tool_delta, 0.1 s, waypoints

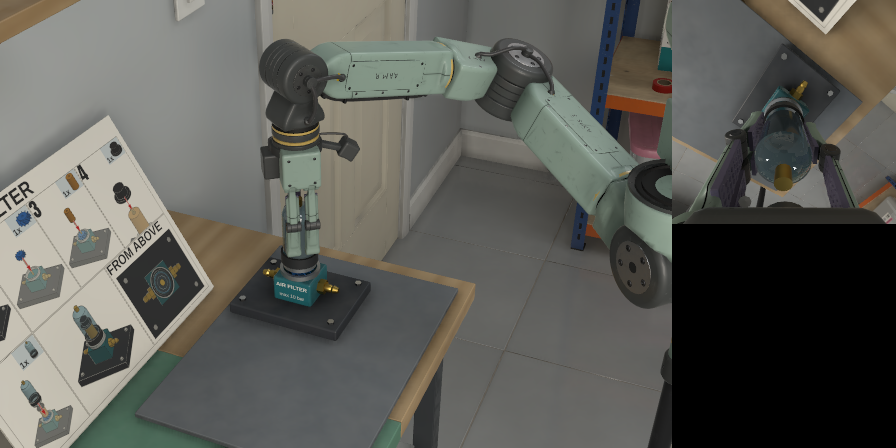R -58 760 1162, 0 100 0, -21 0 98, 45. Base. Camera 890, 0 54 84, 100 1 0

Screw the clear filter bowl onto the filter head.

R500500504499500501490 B500500500
